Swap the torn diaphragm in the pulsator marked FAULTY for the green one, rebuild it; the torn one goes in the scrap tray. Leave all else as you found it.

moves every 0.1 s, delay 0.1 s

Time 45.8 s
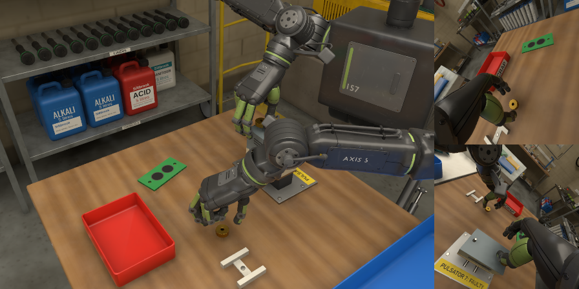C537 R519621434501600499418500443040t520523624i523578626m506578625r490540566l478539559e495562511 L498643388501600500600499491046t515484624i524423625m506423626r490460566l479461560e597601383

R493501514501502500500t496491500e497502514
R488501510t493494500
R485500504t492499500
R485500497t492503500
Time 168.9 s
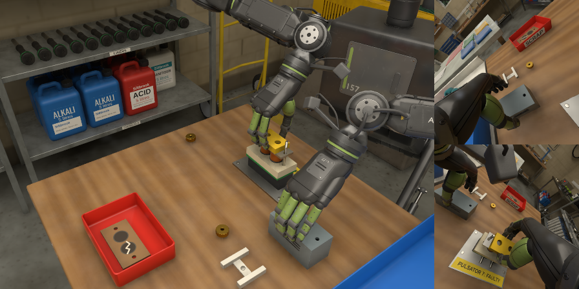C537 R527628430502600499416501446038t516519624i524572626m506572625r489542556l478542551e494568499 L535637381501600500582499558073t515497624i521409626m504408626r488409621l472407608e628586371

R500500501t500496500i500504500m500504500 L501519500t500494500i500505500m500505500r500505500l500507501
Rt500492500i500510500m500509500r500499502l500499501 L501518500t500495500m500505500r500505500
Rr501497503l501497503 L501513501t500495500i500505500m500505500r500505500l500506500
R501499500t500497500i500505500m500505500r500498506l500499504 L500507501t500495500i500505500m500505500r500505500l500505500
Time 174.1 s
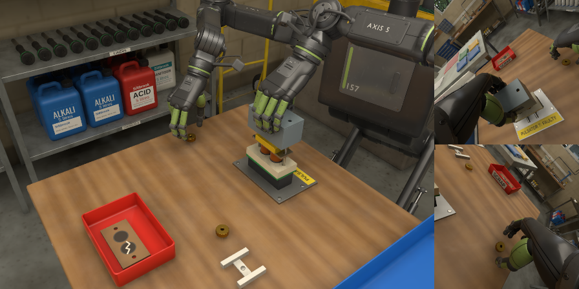C537 R481646467501600500441500420055t515512625i524582626m507582626r490540566l479539559e496601563 L527616430501600502583498556051t514486625i521421626m504421625r488421622l472422609e603567390

L501519500e497505499
L501518500
L501515500
L501513500
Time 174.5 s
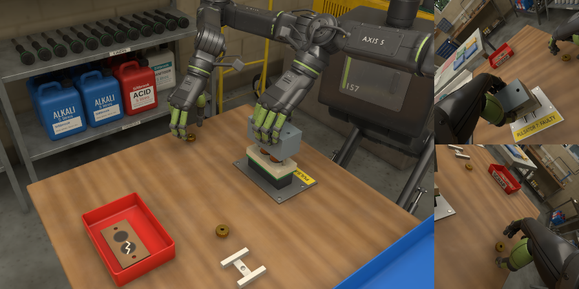C537 R481646467501600499441500420055t515512625i524582626m507582626r490540566l479539559e496601563 L527624431501600502583498556051t514486625i521421626m504421625r488421622l472422609e602569389

L501510500
L501509499
L501508499
L501507500
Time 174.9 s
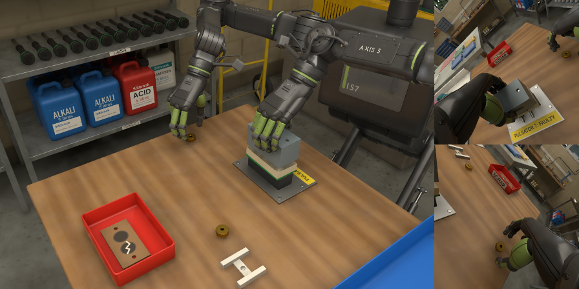C537 R481646467501600499441500420055t515512625i524582626m507582626r490540566l479539559e496601563 L527628430501600502583498556051t514486625i521421626m504421625r488421622l472422609e601571388

L501506500
L501506500t500477495l500503500
L501505499
hold
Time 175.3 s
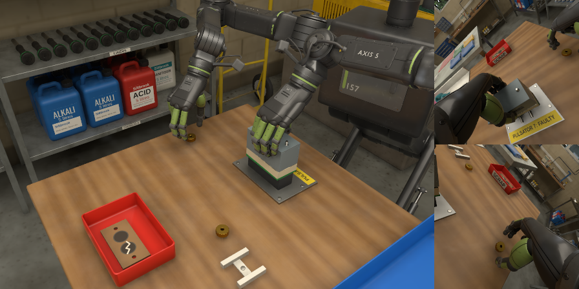C537 R481646467501600499441500420055t515512625i524582626m507582626r490540566l479539559e496601563 L527630430501600502583498556051t515487624i521421626m504421625r488421622l472422609e601572388

hold
L501502500
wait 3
R501506499t500505500i500495500m500495500 Lt500488499i500506500m500503500r500501500l500501500
R501511499 L501501499t499500500i500501500m500501500r500501500l500499500
R501513499t500505500i500495500m500495500 Lt500502500i500498500m500498500r500498500l500498500
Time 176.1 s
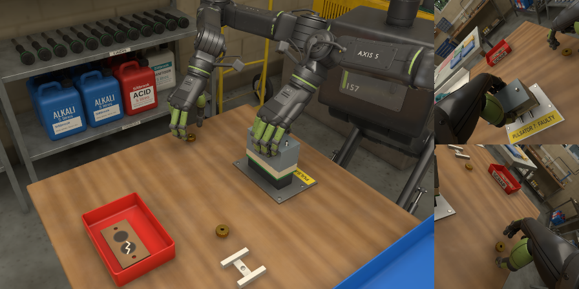C537 R481648467501600499441500420050t515514625i524579626m507579626r490540566l479539559e496601563 L527630430501600501583498556052t515487624i521421626m504421626r487421622l472422609e601572388

R501511499t500504500i500494500m500495500 L501500500t500504500i500496500m500496500r500495500l500496500
R501507499t500504500i500494500m500495500 L501500500t500508500i500490500m500490500r500490500l500489500
R501503500t500504500i500494500m500495500 Li500492500m500492500l500489500
Rt500504500i500494500m500494500 L501499500t500504500
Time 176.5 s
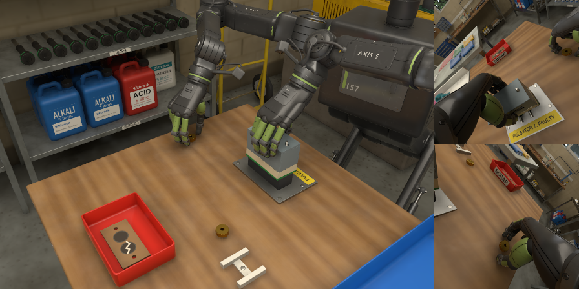C537 R481651466501600499441500420038t515519625i524572626m506573626r490540566l479539559e496602563 L527630430501600502583498556065t515494624i521414626m504414626r487414622l472414609e601572388

Rt500504500i500494500m500494500 L501497500i500499500m500499500
Rt500505500i500494500m500494500 L501491499t500499500
Rt499505500i500494500m500494500 L501484499
Rt499505500i500494500m500494500 L500475499e505487504
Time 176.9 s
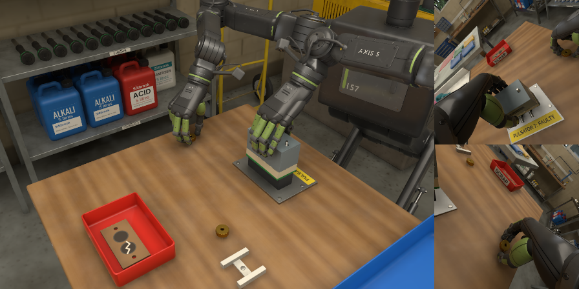C537 R481651467501600499441500420026t516524625i524565626m506566626r490540566l479539559e496602563 L528627430501600502583498556069t515496624i521411626m504411626r487411622l472409609e602571388

Rt500505500i499494500m500494500 L499471496500501500500e507486504
Rt500506500i499493500m500494500 L492476485500504500500e507495498
Rt500503499i499498499m500498499 L484486474500509500500e506506492
Rt501510497i499496498m500496497r500501499l500500499 L478499464500513500500e505516487
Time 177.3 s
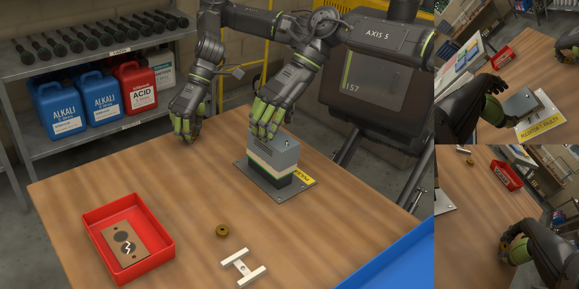C537 R481651467501600499441500420019t515526625i524559627m507561627r490540566l479539559e496602563 L525616426501600501585498552069t515495624i521411626m504411626r487411622l472409609e605568388

Rt502517495i499494497m499494496r500500497l501500497 L475508458500516501500e504523485
Rt502520494i499491497m499492496 L474515457499518501500e501527487
Rr500500497 L474519458499518501500e497528490
Rm500491497r500500497l501501497 L475524460499518501500e493530493
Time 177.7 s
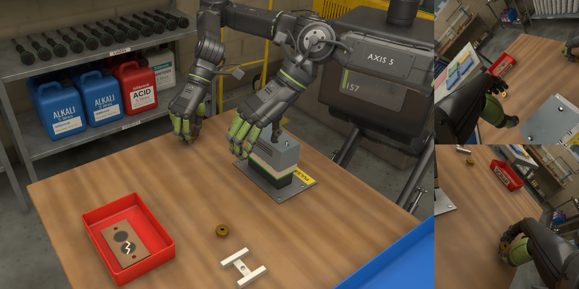C537 R481652467501600499440500420017t515529624i524559625m506561625r490540563l479539557e496602563 L513620409502600501596498529069t515495624i521411626m504411626r487411622l472409609e605579382

L476527462499518501500e491531496
Rr500500497 L479533466500518501500e488532499
R501498500r500501497l500500498 L481535470500517501500
R501492499 L487535478499514501500
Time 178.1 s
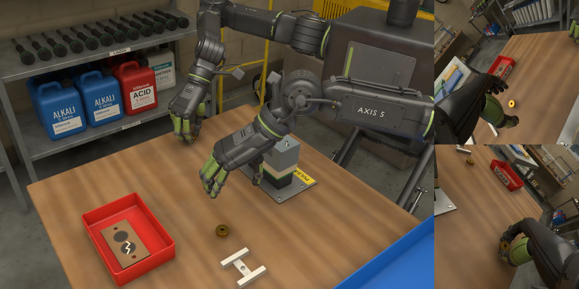C537 R481651467501600500440500420017t515529624i524559626m507562626r490540560l479540554e496602563 L502632393502600501600498503069t515495624i521411626m504411626r487411622l472409609e600593382

R503483498 L492532486499510501500
R509472495500503500500m499490496r500501498l500501499 L497525493
R516463491500505500500 L500517498
R523460485500507500500e489478477 L501508500
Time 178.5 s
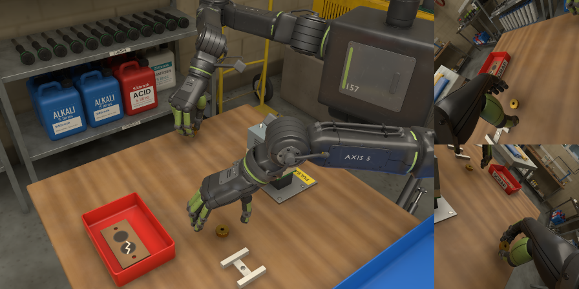C537 R483642465501600499438500421016t515529624i524559626m506561626r490541557l479540552e494599560 L499644388501600500600499491069t515495624i521411626m504411626r487411622l472409609e597601383

R529462481500509500500r499501499l500501499e487472469 L501503500
R533465479501509500500e488467463
R536468477501508499500
R537470476500509500500
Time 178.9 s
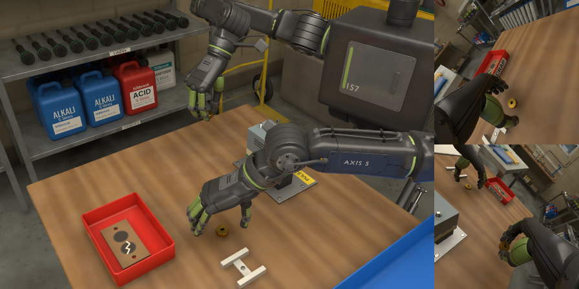C537 R495626457500600500429500430016t515528624i524559625m506561626r490542556l478541551e489585545 L499646388501600500600499491069t515495624i521411626m504411626r487411622l472409609e597602383

R539474475500509500500
R540479474500509499500 L501500500500501500500
R539484475500508499500e510464451
R534493478500506500500
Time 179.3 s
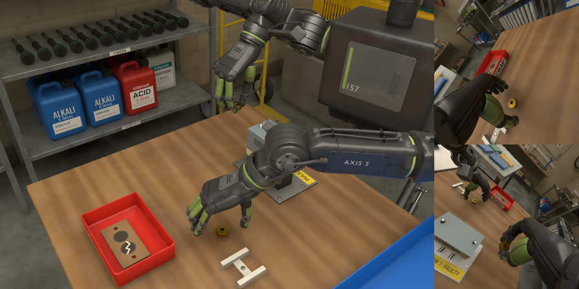C537 R512615446501600500420500440016t515529624i524559625m506561626r490542556l478542551e491569523 L499646388501600500599499490069t515495624i521411626m504411626r487411622l472409609e597602383

R528503483500504500500
R516510490
R506512497
R502508501
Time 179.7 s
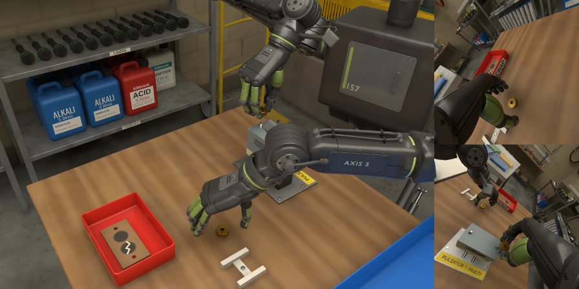C537 R521616439500600500417500444016t515529624i524559625m506561626r490542556l478542551e493565512 L499646387501600500599499490069t515495624i521411626m504411626r487411622l472409609e597602383

R501503501
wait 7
L501500501
hold
L500500501
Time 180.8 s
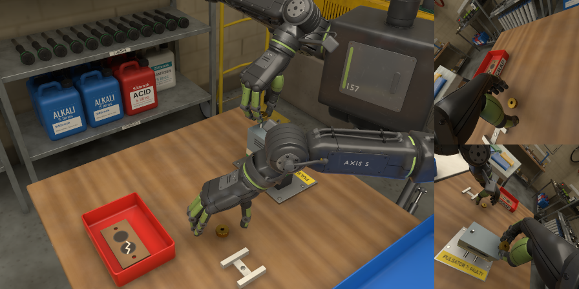C537 R521618439501600500417500444016t515529624i524559625m506561626r490542556l478542551e493566512 L499646388501600500600499490069t515495624i521411626m504411626r487411622l472409609e597601383

hold
hold
R500500499t501517495r500501499
R500501499500501500500
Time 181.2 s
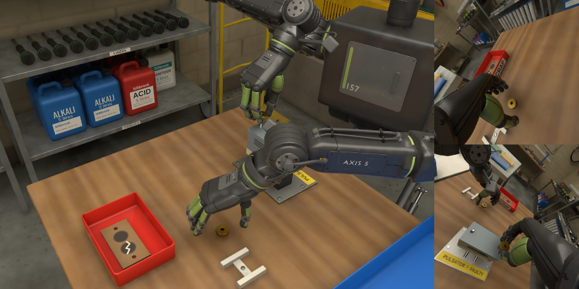C537 R521618439501600500417500444016t515528624i524559625m506561626r490542556l478542551e493566512 L499645388501600500599499490069t515495624i521411626m504411626r487411622l472409609e597601383

R500502499
R501503500
R501504500
R501505500
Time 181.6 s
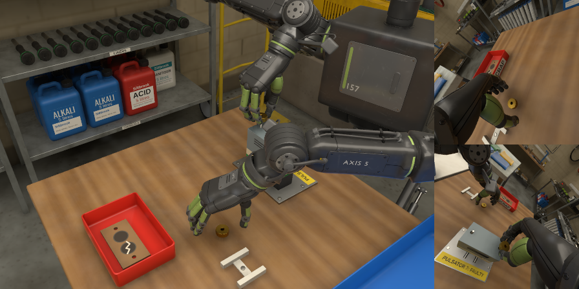C537 R521619439501600500417500445016t515528624i524559625m506561626r490543556l478542551e493566512 L499646388501600500599499490069t515495624i521411626m504411626r487411622l472409609e597601383

R501505501
R501505501
R501504501
R501503500500502500500
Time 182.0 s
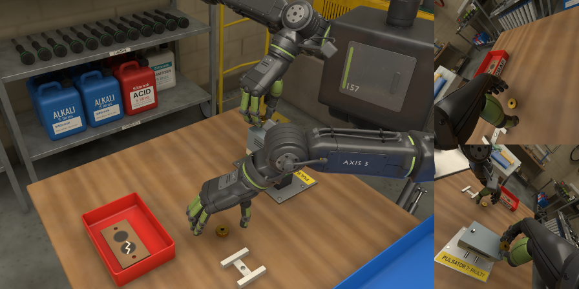C537 R521621439501600500417500445016t515528624i524559625m506561626r490543556l478542551e492567511 L499646388501600500599499490069t515495624i521411626m504411626r487411622l472409609e597601383

R501502500500514500500
R500501501500527500500e512486476
R500501501501537500500e519479471
R501501501501540500500e527471472
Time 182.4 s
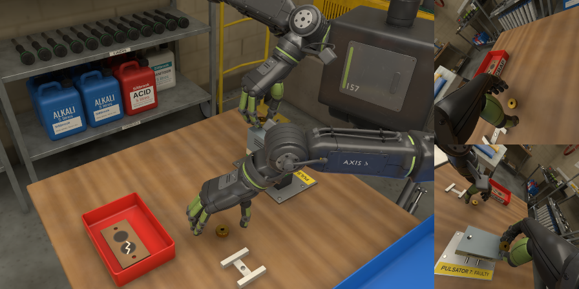C537 R521621439501600500403501478016t514528624i524558625m506561626r490543556l478542551e497561502 L499646388501600500600499490069t515495624i521411626m504411626r487411622l472409609e597601383

R501501501500526500500e521478484
R501501501500510500500
hold
hold
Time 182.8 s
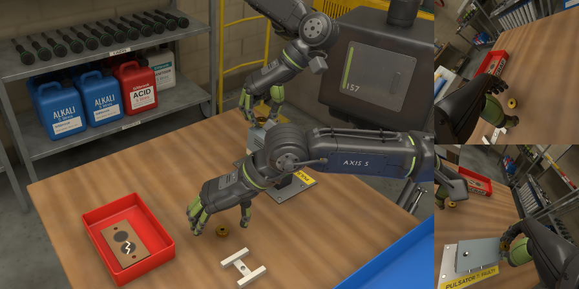C537 R521621439500600500400500502016t514528624i524558625m506561626r490543556l478542551e502556498 L499646388501600500599499490069t515495624i521411626m504411626r487411622l472409609e597601383

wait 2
Lt500504500i501495500m500497500r500507499l501501500
Lt500510500i502489500m501491500r500525491l503519502
Lt500515499i503485499m502486500r502544469l506543490
Lt500513499i502490499m502486500r502539453l506550464
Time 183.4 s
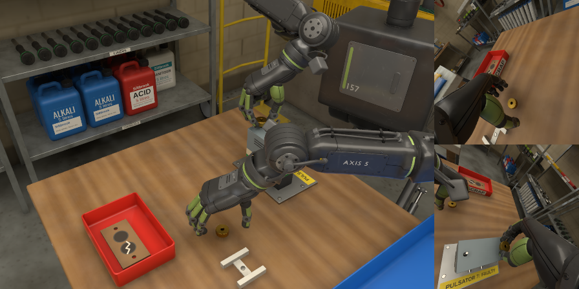C537 R521621439500600500400500501016t514528624i524558625m506561626r490543556l478542551e502556498 L499646388501600500599499490088t515505624i523400626m505403626r487438611l475431610e597601383

Li501494499r502522456l504532453
Rt503518495i498492497m500490495 Lr501506475l500508464
Ll499498483
Ll500498495
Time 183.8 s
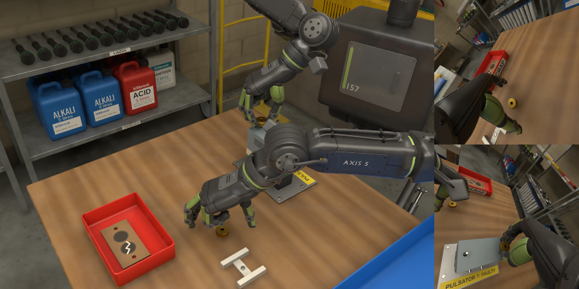C537 R521621439500600500400500501016t514528624i524558625m507561625r490543556l478542551e502556498 L499646388501600500600499490096t515512623i524395624m506394626r490460568l478461563e597601383

Lr500500498l501499497
Rt503516496i498493498m499491497 Lt500496501i500503501m500502500
Rt501507498i499497499m499496498 Lt500483501i500516501m500511499
R502501502t500499500i500501500m500501500 Li500515501
Rt500497500i500502500m500502500 Lt500487500i500512500m500511500
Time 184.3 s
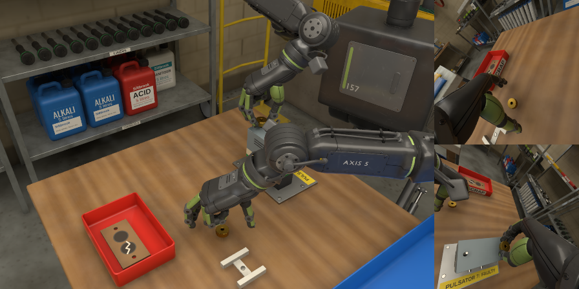C537 R521621439500600500400500501017t514528624i524559626m506562625r490543556l478542551e502556498 L499646388501600500600499490084t515502624i524405626m506401625r490460566l479460560e597601383

Rt500495500i500504500m501504500 Lt500488500i500510500m500512500
R502501501t500487500i501516500m500513500r500499502l500499502 Lt500492500i500512500m500512500
Rt500490500i501520499m500516500r500498506l500499503 Lt500492500i500511500m500512500
R499500502i499515499m499511500r500499505l501497504 Lt500495500i500505500m500505500
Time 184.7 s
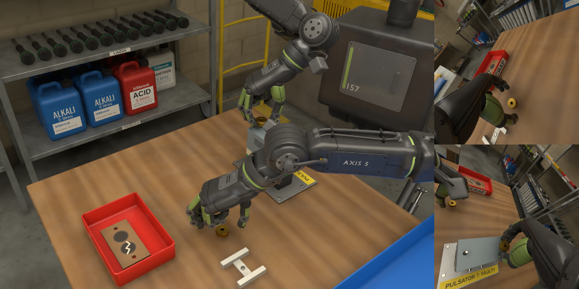C537 R521621439500600500400500501035t514519624i525570626m507571625r490542557l478541552e502556498 L499646388501600500599499490056t515488624i524419626m506415625r490460566l479460560e597601383

R497499505t501499500i499504500r500499503l501499505 Li500502500m501505500
R496499507r500500502 Lt500499500i500502500m500501500
R495499507m500499500r500500502l500500503 Li500501500m500501500
R494500501r500500502 Lt500496500i500503500m500502500
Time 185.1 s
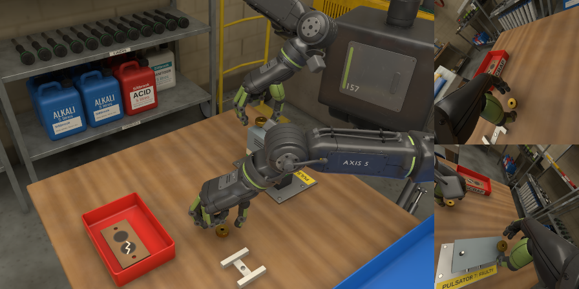C537 R520621441500600500400500501047t515516624i524578626m506578625r490541562l479539557e501556501 L499645388501600500599499490048t515485624i524423626m506421625r490460566l479460560e597601383

R494501493r500500502l500500502 Lt500499500i500499500m500501500
R495501487500496500500r500500502 Li500499500m500502500
R494500484499492500500r500500502
R491500486499490500500
